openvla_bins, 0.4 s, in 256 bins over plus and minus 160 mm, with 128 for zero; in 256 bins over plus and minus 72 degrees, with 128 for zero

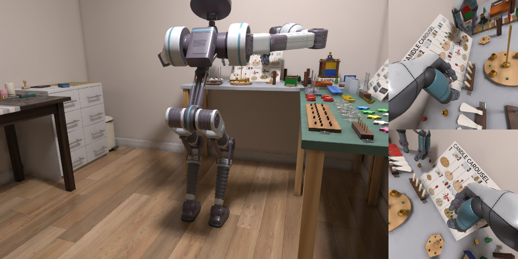R 578 -544 2220, 2 96 27, -18 -26 95, 25, tips 21 35 153, 34 81 154, 9 81 154. L 282 -561 2340, 2 97 26, -97 9 -24, 32, tips 21 -32 153, 34 -84 155, 9 -84 155. Base. Camera 1032, -2 -97 -26

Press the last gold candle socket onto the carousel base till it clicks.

128 128 128 128 128 128 55 128 128 128 128 128 128 128 128 128 103 136 187 128 115 122 68 128 128 128 128 128 128 128 128 128 128 128 128
